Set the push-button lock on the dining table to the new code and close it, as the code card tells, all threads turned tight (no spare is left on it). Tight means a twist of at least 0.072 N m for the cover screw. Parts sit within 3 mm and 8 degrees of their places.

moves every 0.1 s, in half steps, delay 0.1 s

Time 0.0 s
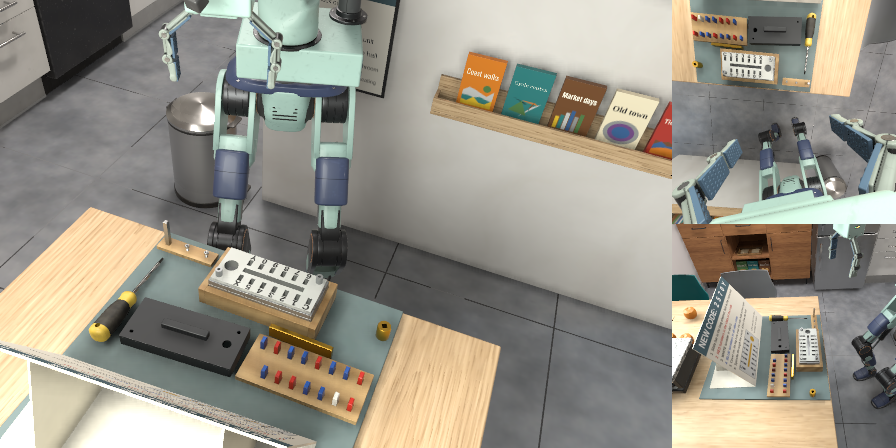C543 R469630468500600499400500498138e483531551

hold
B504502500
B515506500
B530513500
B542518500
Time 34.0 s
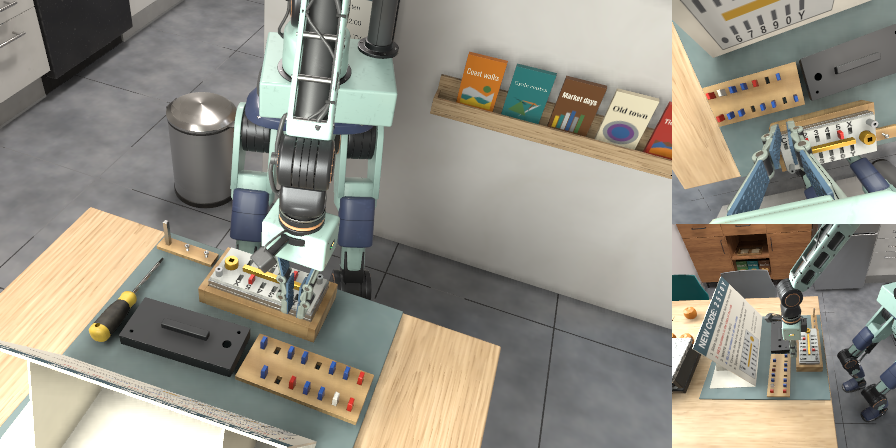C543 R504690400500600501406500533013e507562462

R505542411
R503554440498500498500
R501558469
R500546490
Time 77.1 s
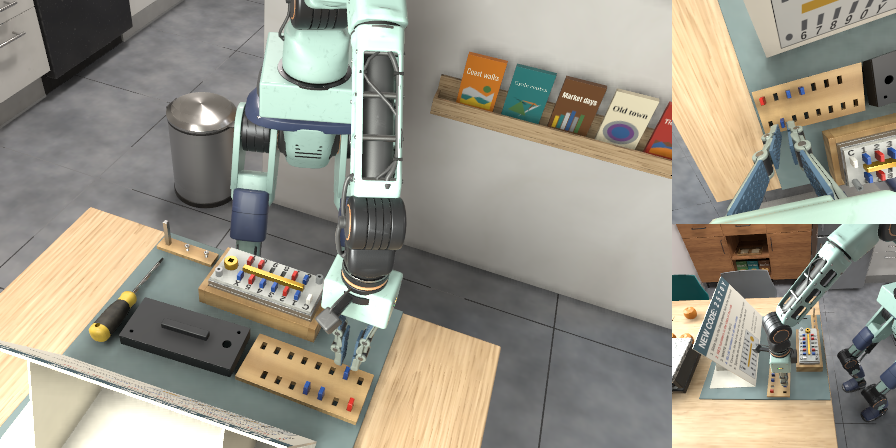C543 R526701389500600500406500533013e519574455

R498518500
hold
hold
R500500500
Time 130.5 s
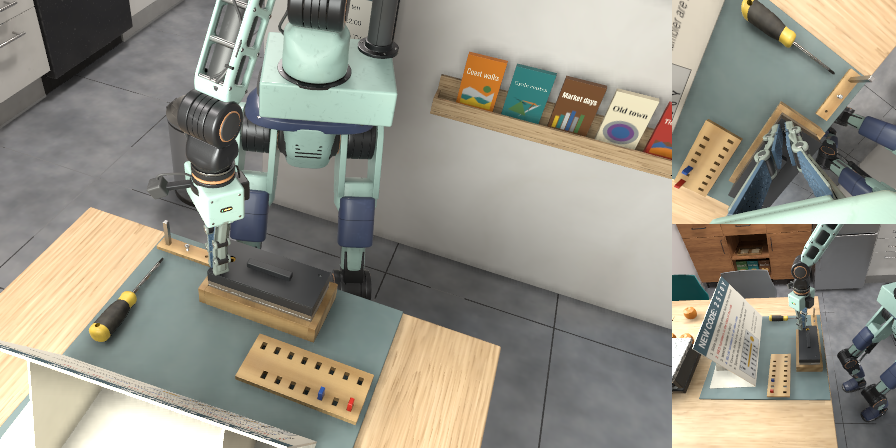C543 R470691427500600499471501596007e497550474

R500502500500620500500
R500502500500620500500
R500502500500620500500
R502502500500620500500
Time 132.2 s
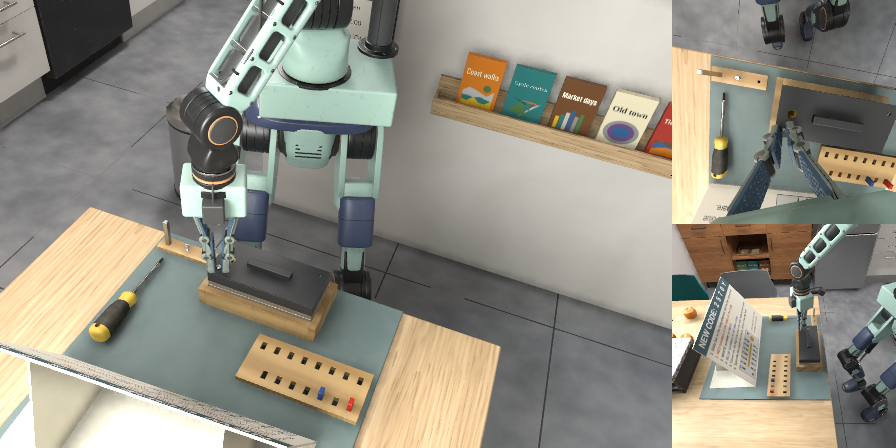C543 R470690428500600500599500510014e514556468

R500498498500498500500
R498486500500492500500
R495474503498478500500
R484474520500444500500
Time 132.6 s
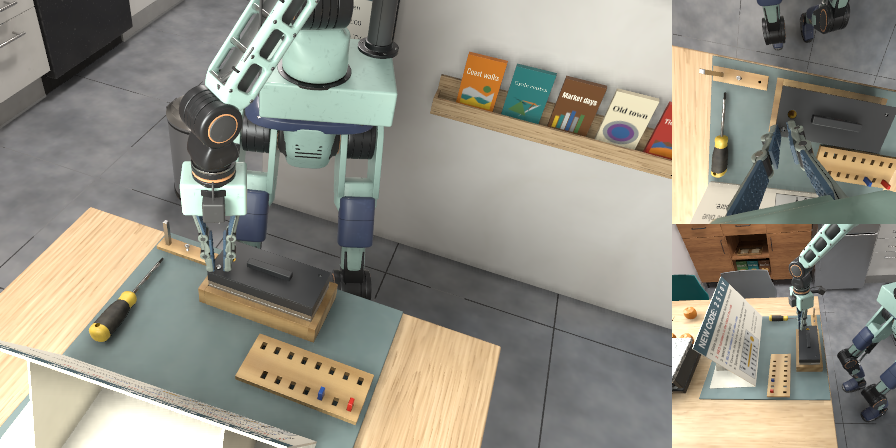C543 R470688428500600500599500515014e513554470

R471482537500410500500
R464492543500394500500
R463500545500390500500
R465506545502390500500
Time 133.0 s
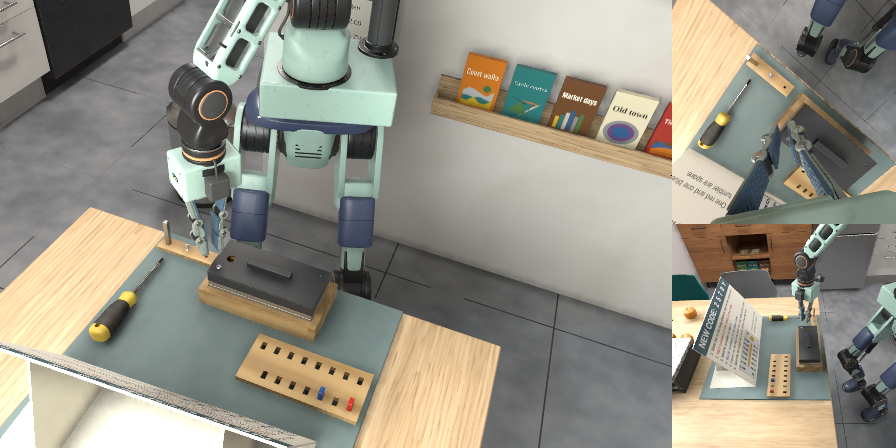C543 R464685436499600499569501573014e502547477

R465508545502390500500
R465514545500390500500
R467522544500388500500
R471532537500390500500
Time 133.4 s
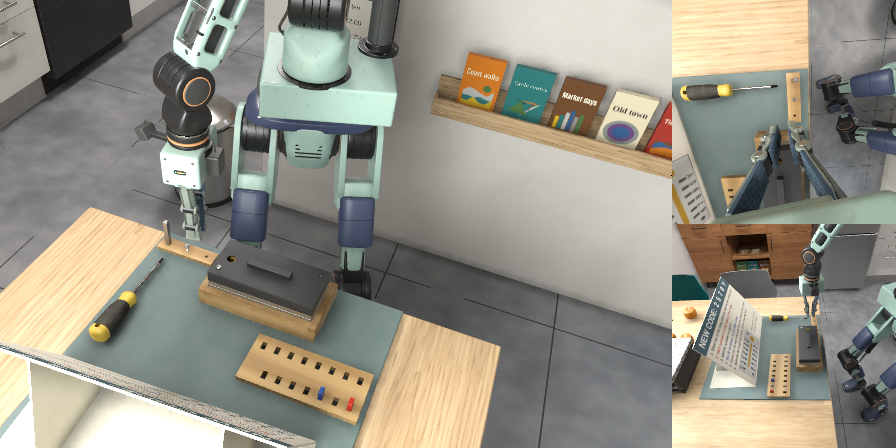C543 R456688445499600499494501600014e489545483

R474540532502390500500
R480546523502392500500
R489548515500398500500
R495540507500422500500
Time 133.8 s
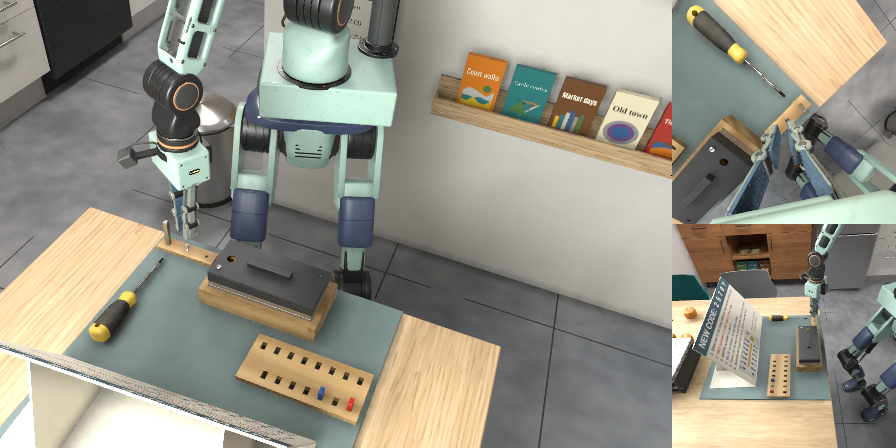C543 R451697451500600500423500564014e476549483

R498528502500452500500
R500514500500478500500
hold
hold
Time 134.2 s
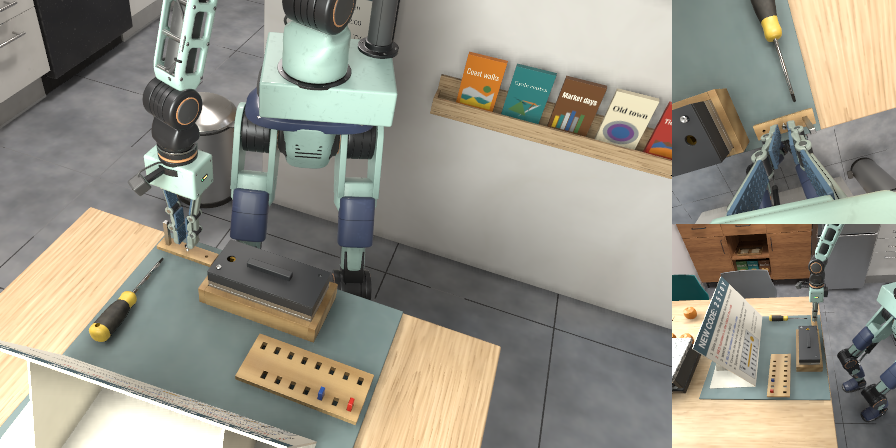C543 R451702452500600500407500536014e472551482

hold
R498506500
R498514500500502500500
R500518500
R500514500
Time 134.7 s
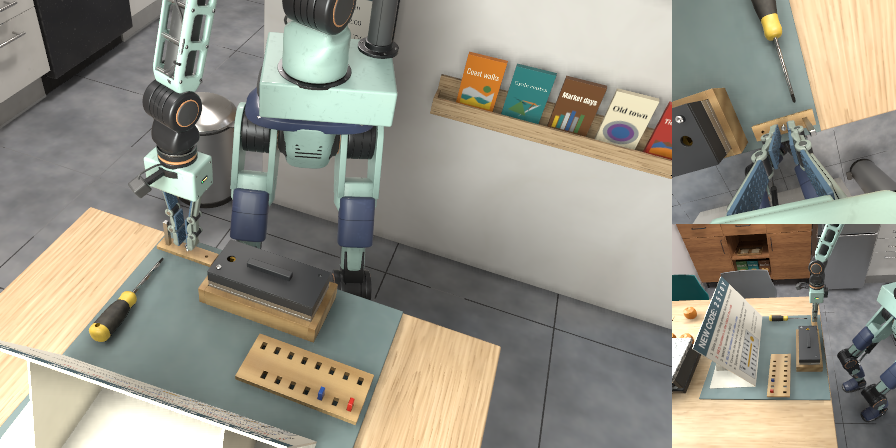C543 R451704452500600500407500537014e471553480

R500508500
hold
R500500500
hold
R500500500500500500485
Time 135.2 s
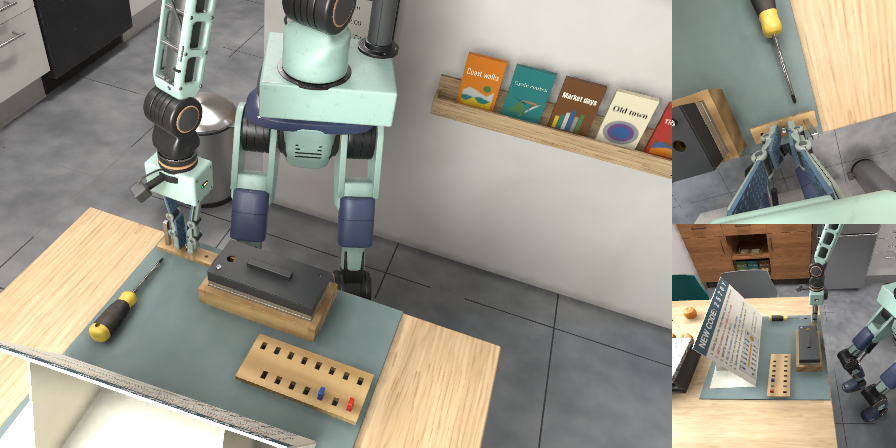C543 R451705452500600500407500537014e470554479

hold
hold
hold
hold
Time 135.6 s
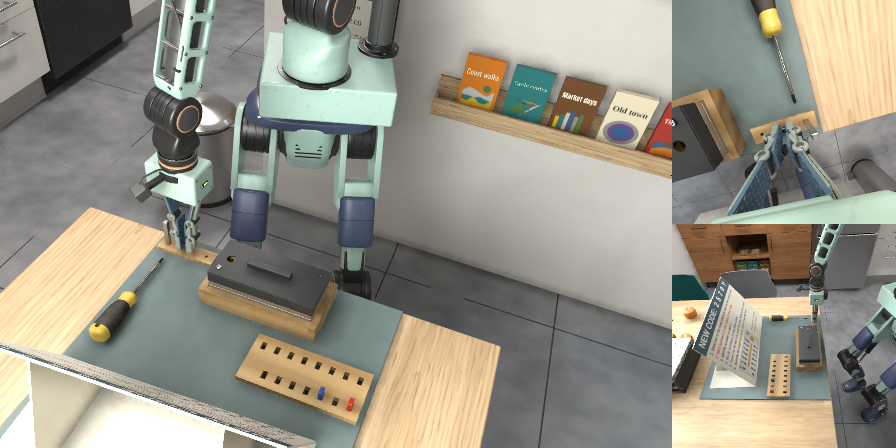C543 R451705452500600500407500537008e470554479

hold
R500498500
R500480500
R502460500500494500500
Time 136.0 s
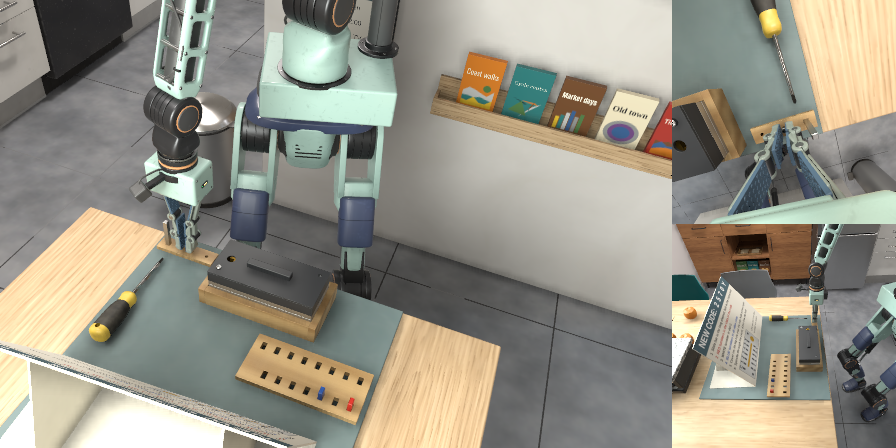C543 R451704452500600499407500537007e471552481

R510440498500458500500
R523430493502422500500
R542436485502402500500
R558452477502396500500
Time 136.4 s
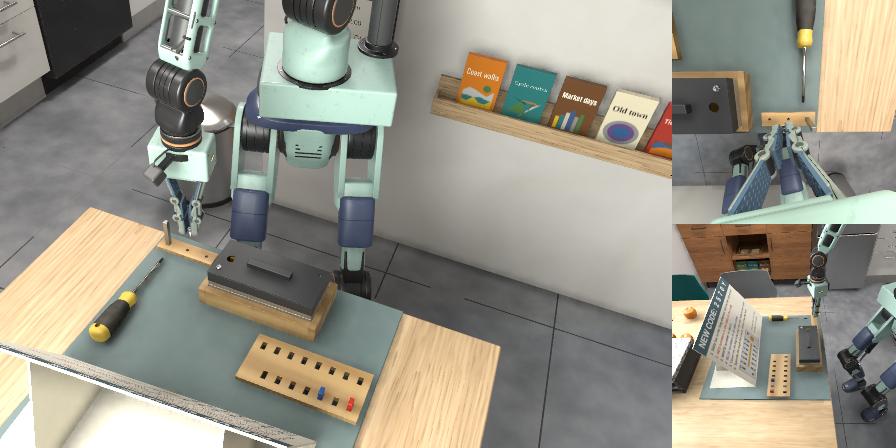C543 R458689450500600500402499479007e476544490

R572468472500392500500
R577482470500394498500
R579492470500394498500
R579496468500396498500
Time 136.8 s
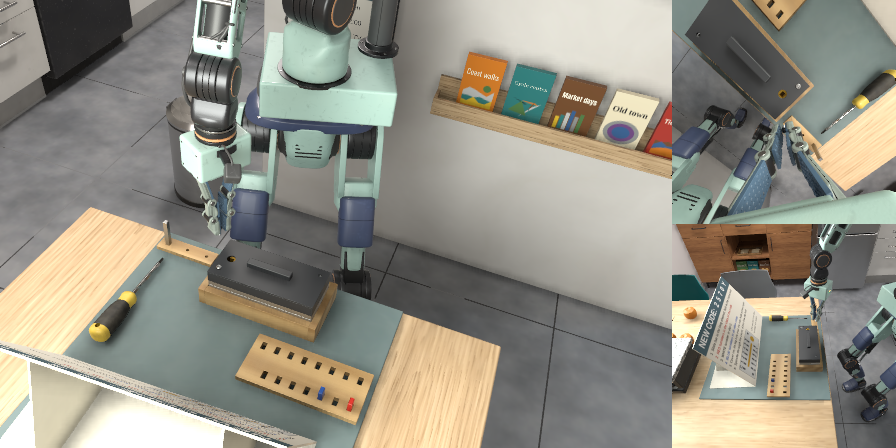C543 R472685444500600500439499421007e480542493

R581500468500394500500
R579500468500396500500
R581502468500394498500
R581500468500394498500
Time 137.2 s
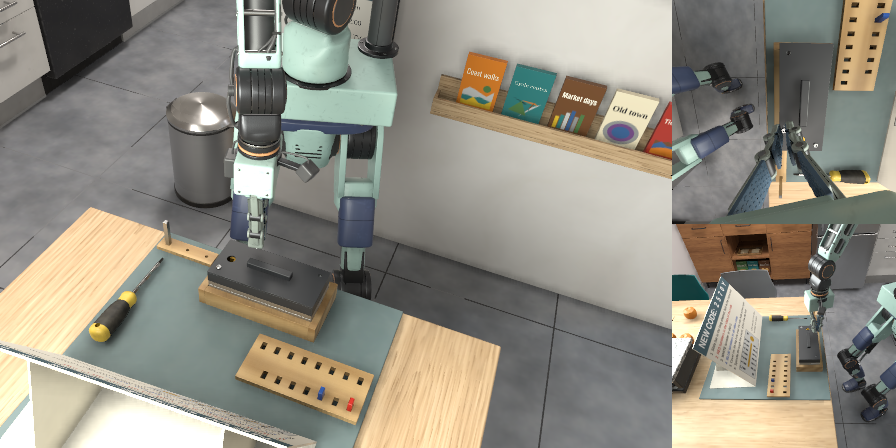C543 R490685437500600499514500401007e480544488

R579500470500394498500
R579500470500396500500
R575502471500402498500
R566502473500414498500
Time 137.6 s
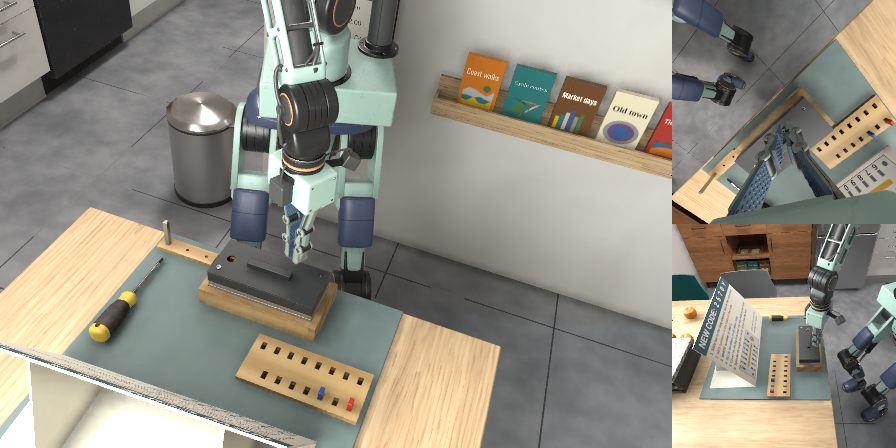C543 R507685430500600500579500439007e480548482

R543504482500438498500e488522474
R526506490498462498500e490516484
R511504495498484498500
hold
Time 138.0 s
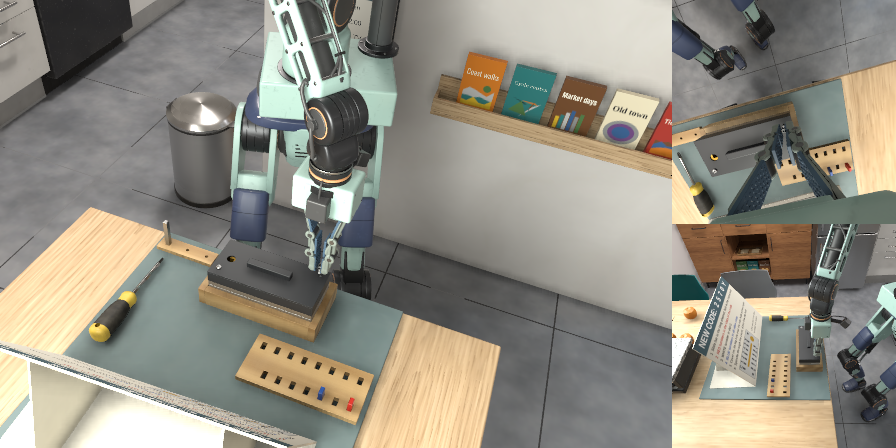C543 R514686428501600499595499468007e478551478

R500500500500500500500
hold
hold
R500504500502500502500
R500508500
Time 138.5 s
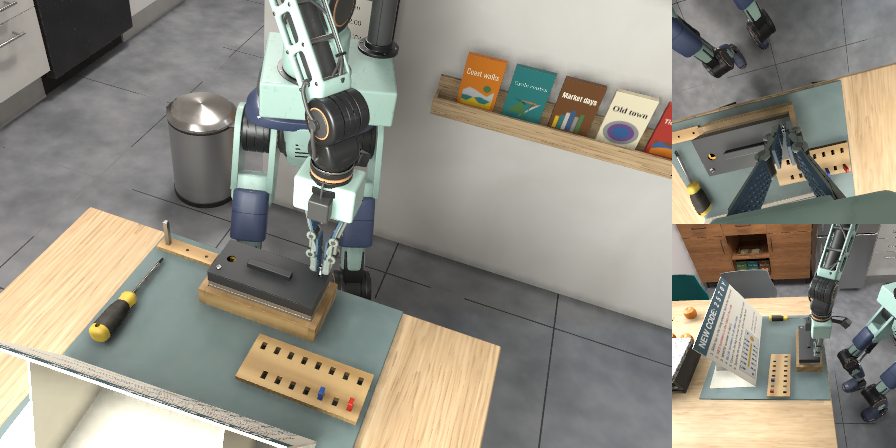C543 R514686428501600499595499468007e478552477

R500512500
R500514500
R500510500
hold
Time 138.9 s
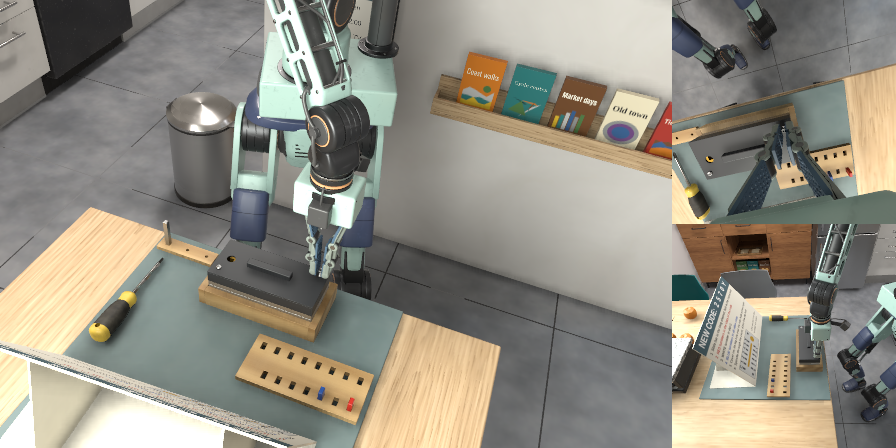C543 R514689428500600500595500468007e478553476

hold
R500508500
R500514500500508500500
R500510500500550500500
R500504498498594498500
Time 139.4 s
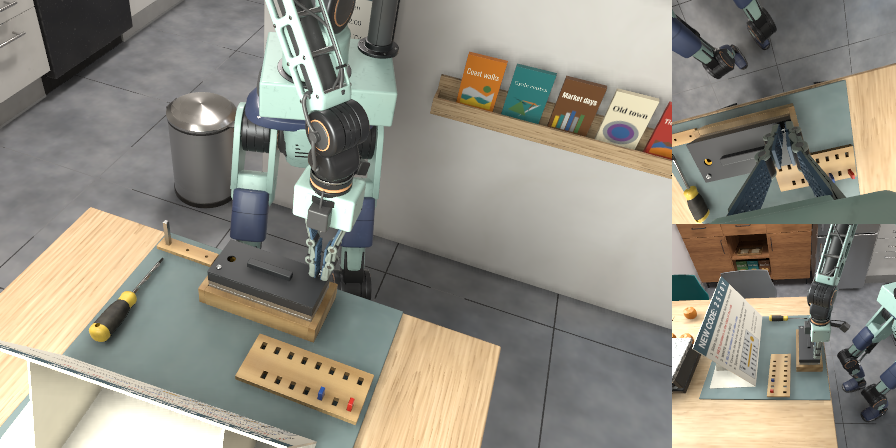C543 R514690428501600500592500462007e480553475

R500504498500616500500
R500504498500620500500
R500504498500620500500
R500502498500620502500
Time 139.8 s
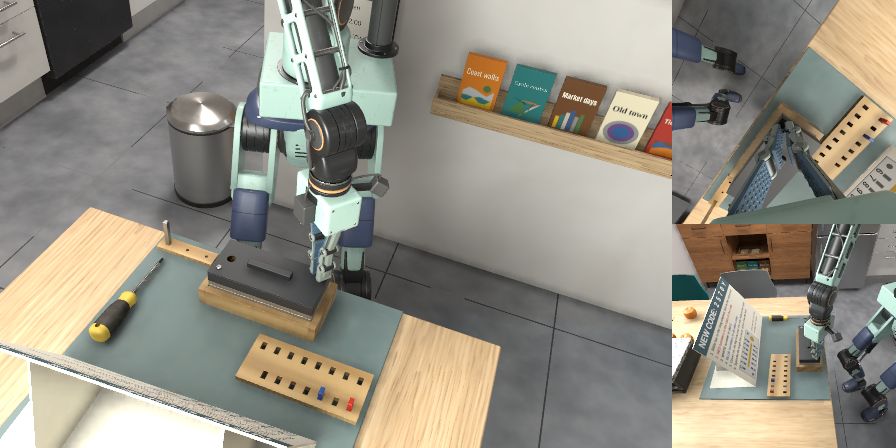C543 R513690428501600500532499405007e489550476

R500502498500620502500
R500502498500622500500
R500502498500620500500
R500502498500620502500
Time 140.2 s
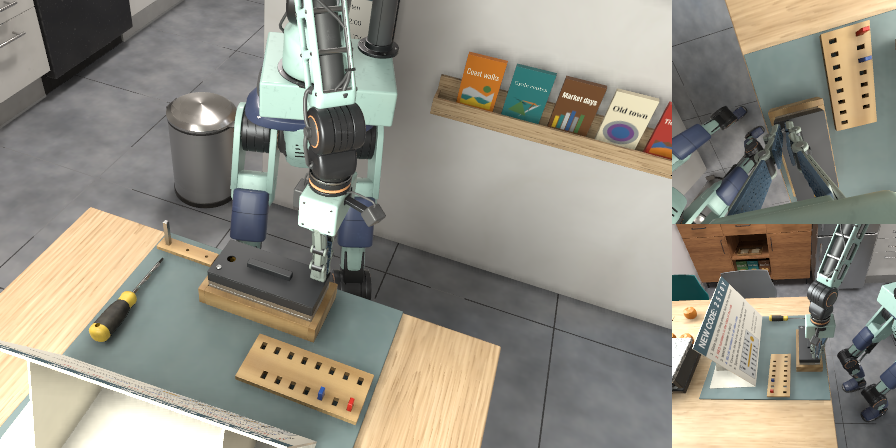C543 R513690428501600500447501415007e498548476

R500502498500620502500
R500502498500620500500
R498502498500620500500
R500502498500622500500
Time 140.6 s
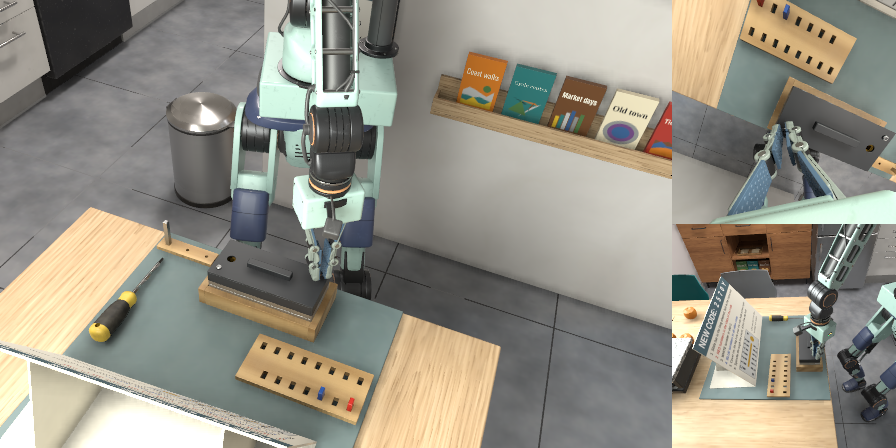C543 R513690428501600500401501488007e506548477

R500502498500620500500
R500502498500622502500
R500502498500620502500
R500502498500620500500
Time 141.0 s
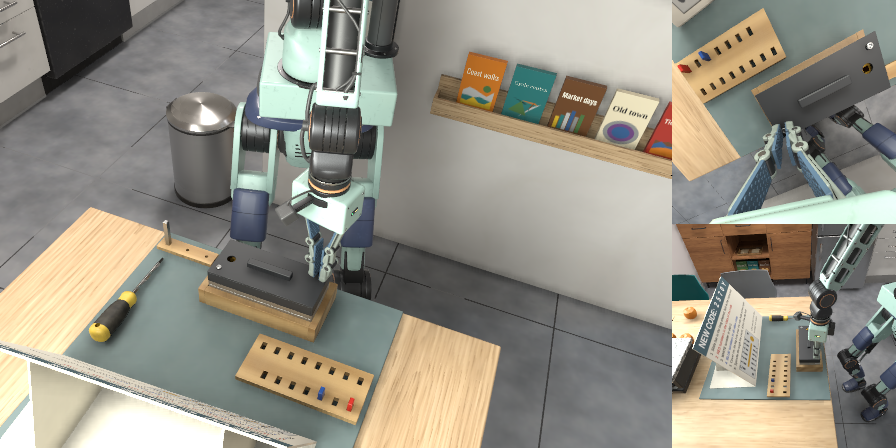C543 R513690428501600500429500570007e515548478

R500502500500620500500
R500502500500620502500
R500502500500620502500
R500502500500620500500
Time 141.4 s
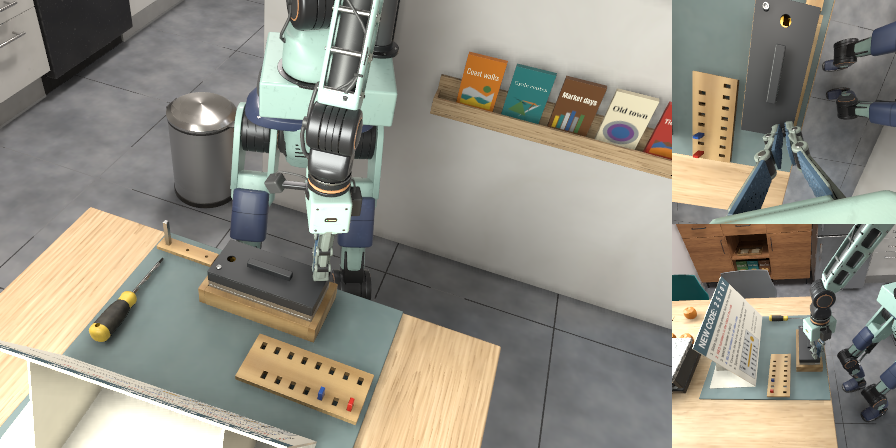C543 R513690428500600500510500599007e524549478

R500502500500618500500
R500502498500610502500
R500502498500570502500
R500502498500526500500
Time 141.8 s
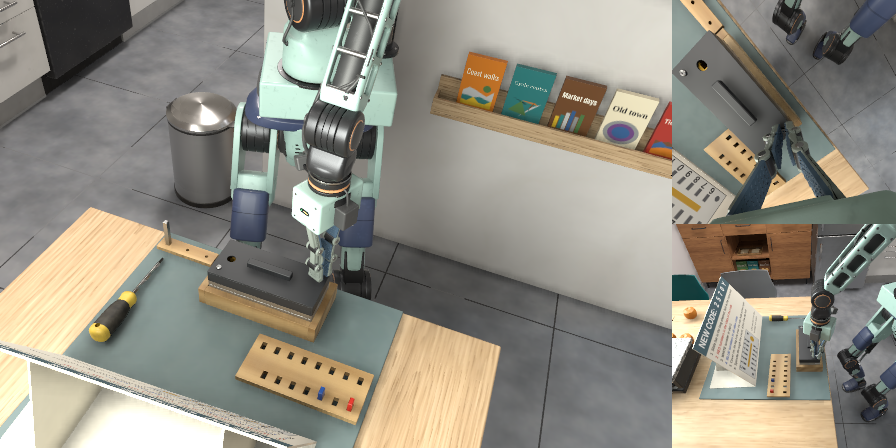C543 R513690428500600500580500560007e532552479

hold
hold
hold
R500500500500500502510
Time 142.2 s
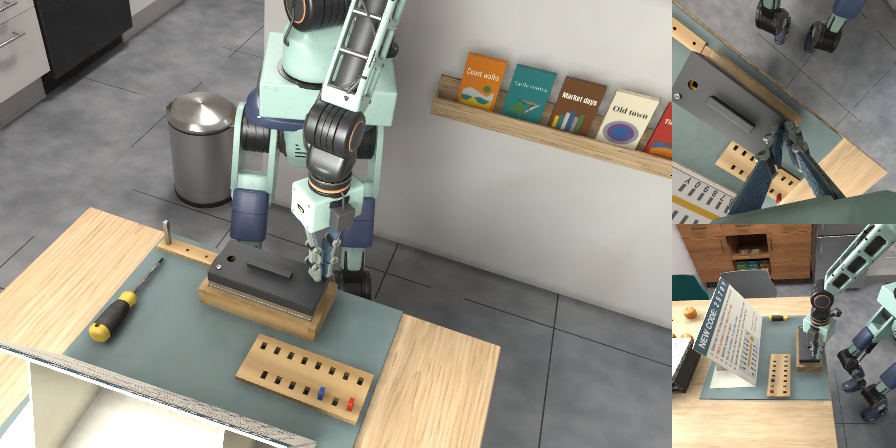C543 R513690428500600500583500556007e532552479

R500500500500500502507
R500500500500498500500
hold
R500500500500492500500
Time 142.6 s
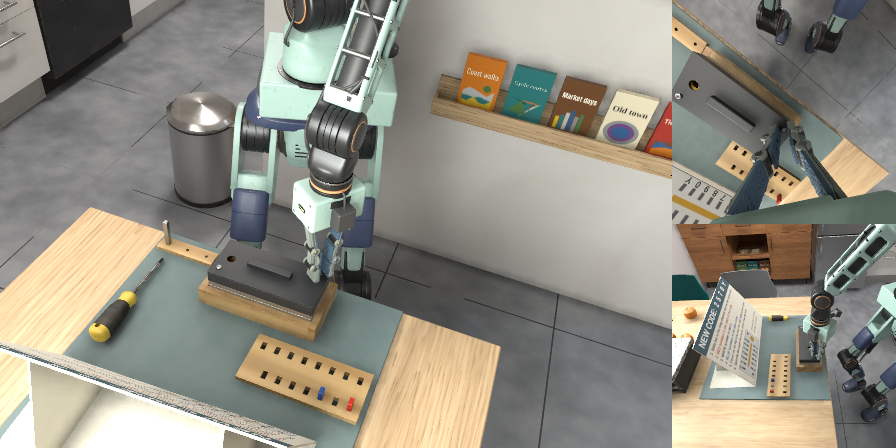C543 R513690427500600500583500556014e532552479

R500500500500450500500
R500498500500406500500
R498498500500386498500
R500498500500382498500
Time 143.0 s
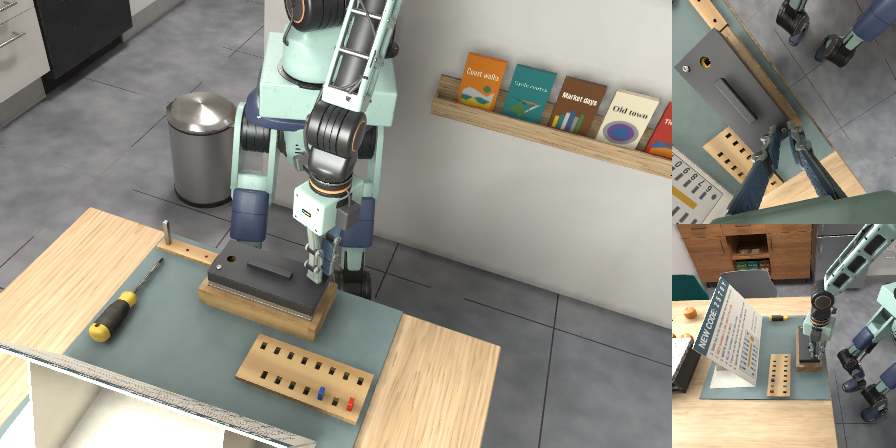C543 R513690428500600500548500588014e526550479

R500500500500382500500
R500500498500380500500
R500500500500380500500
R500500500500380500500
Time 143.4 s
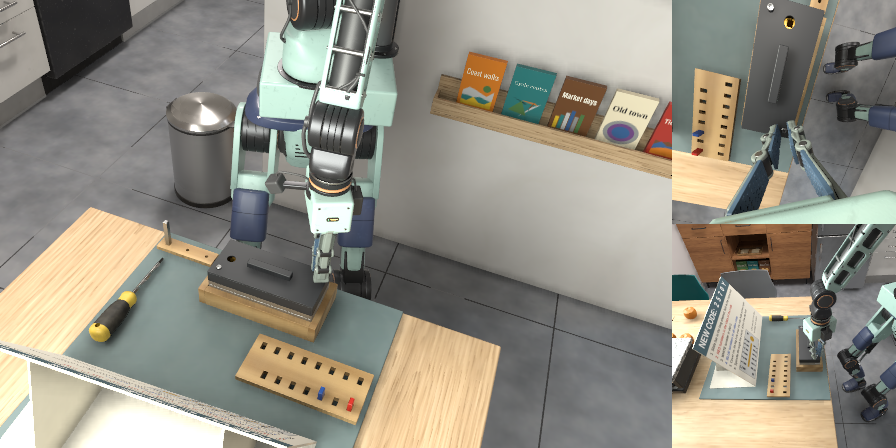C543 R513690427500600500462500592014e517548478

R500500500500382500500
R500500498500380500500
R500500498500380500500
R500500500500382500500
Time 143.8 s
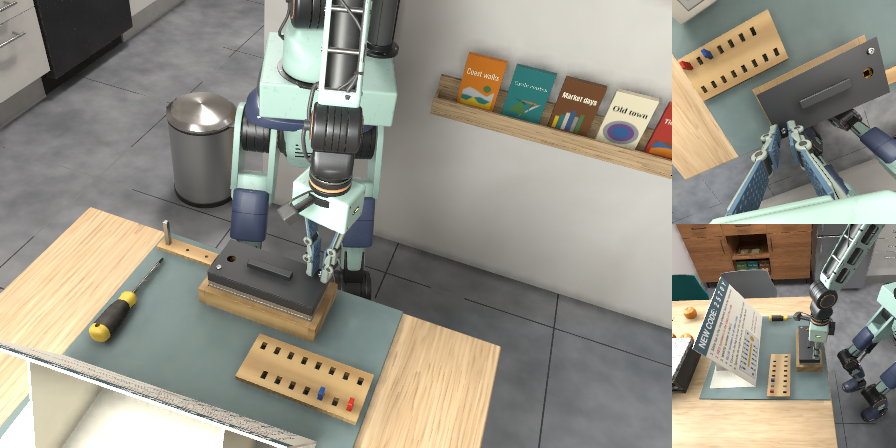C543 R513690427500600499404500528014e509547477

R500500500502382500500
R500502500502380500500
R500502500500380500500
R502500502500382500500
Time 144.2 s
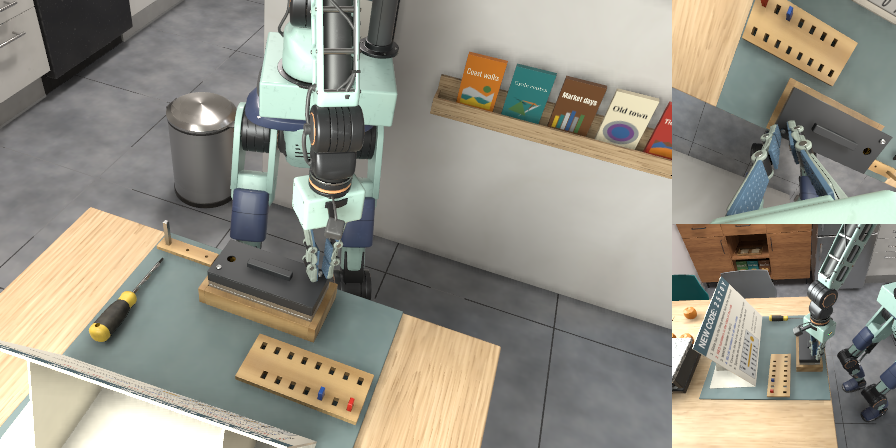C543 R513690427500600500418500443014e501548477

R502500502500382500500
R500500500500380500500
R500502500500380500500
R500502500502382500500
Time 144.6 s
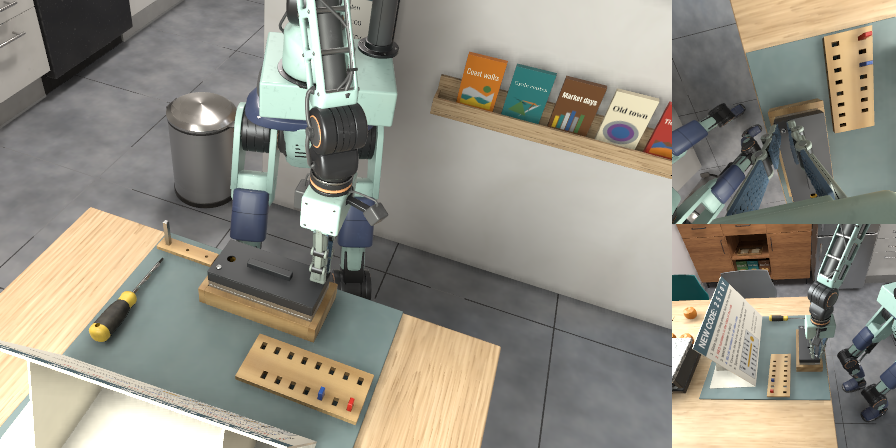C543 R513690427500600499493499400014e492549476

R500500500502382500500
R500500500500380500500
R500502502500382498500
R500502502500390498500
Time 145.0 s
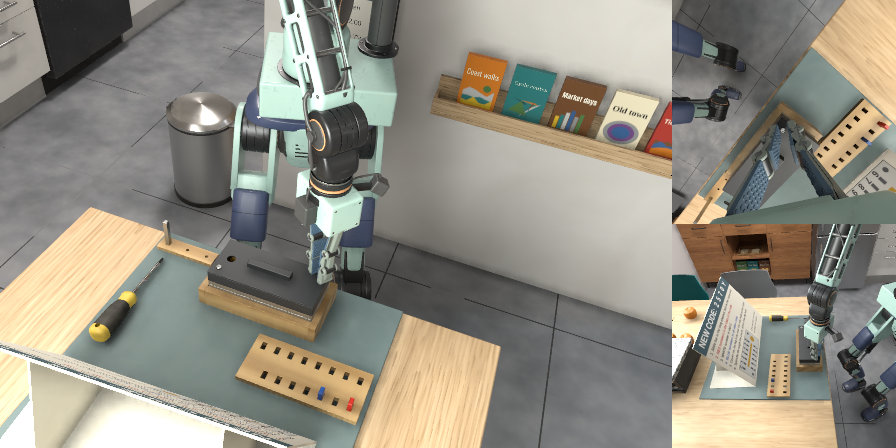C543 R514690427500600500573499432014e482552475

R500500500500430500500
hold
R502500498500496500500
hold
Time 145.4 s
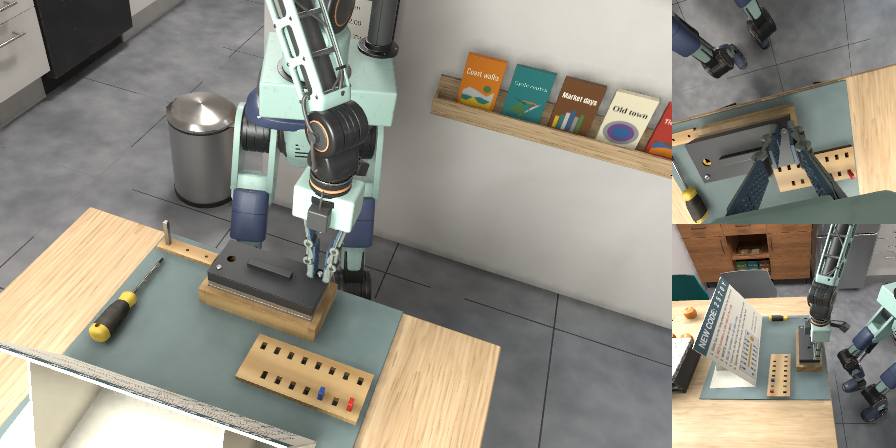C543 R514690428501600500595499468014e479554475

R500500500
R500500502500502500485
hold
R500500500
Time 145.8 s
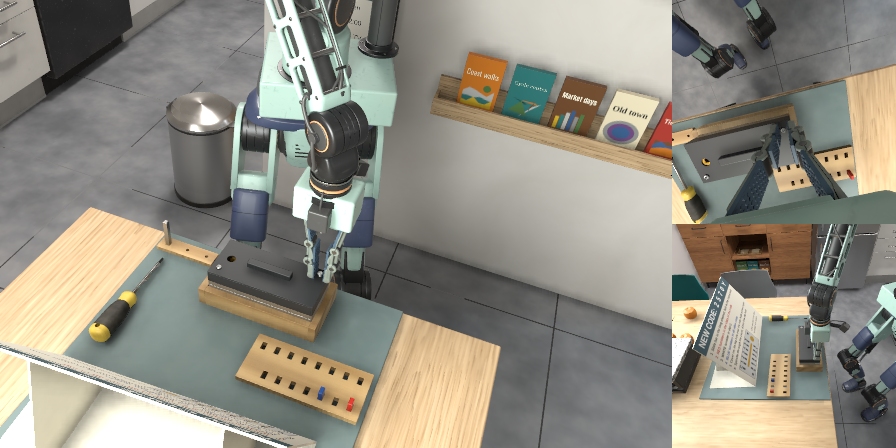C543 R514690428501600500595499468009e479554475

hold
hold
hold
R502500500500508500500
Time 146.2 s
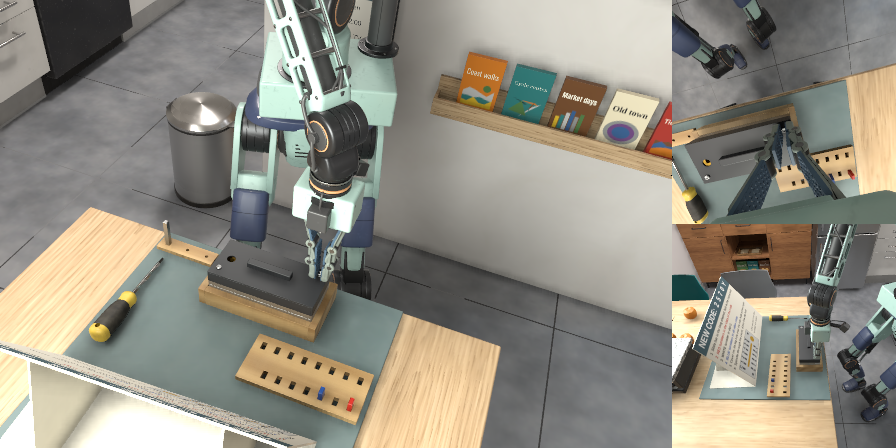C543 R514690428501600500595499468007e479554475

R502500500500548500500
R500502500500594500500
R500502498500616500500
R500502498500618500500
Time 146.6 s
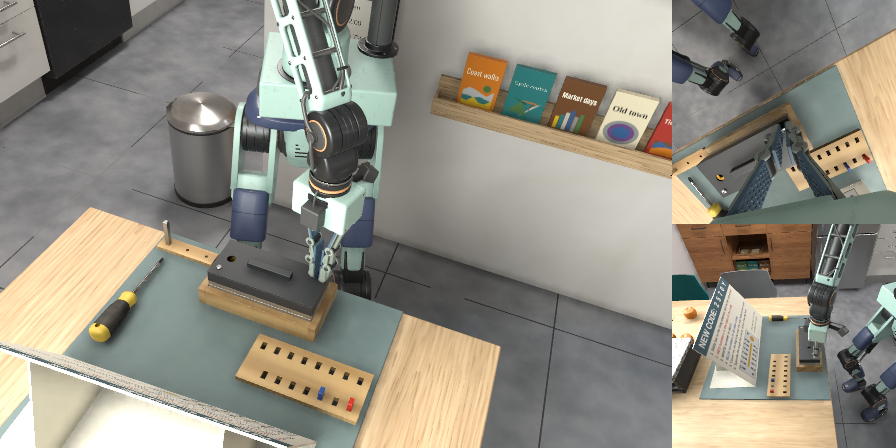C543 R513690428501600500570499429007e485551475

R502502498500622500500
R502500498500620500500
R502500498500622500500
R500500498500620500500
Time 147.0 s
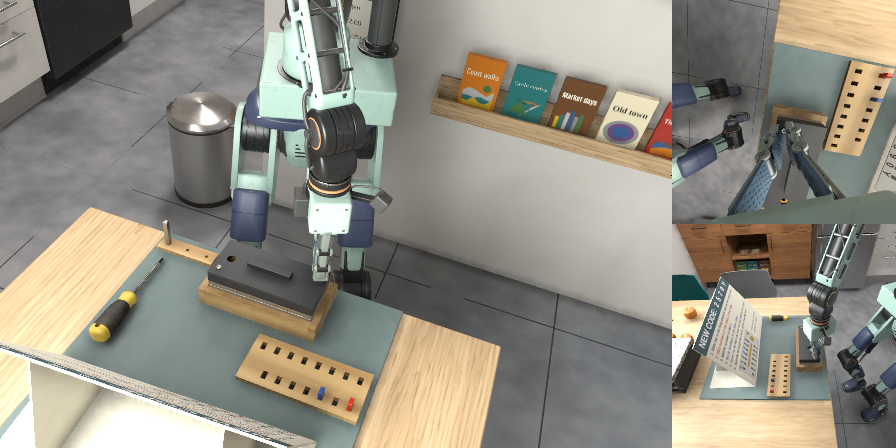C543 R513690428501600500489500401007e494549476

R500500498500620500500
R500500498500620500500
R500500498500620502500
R500500498500620502500
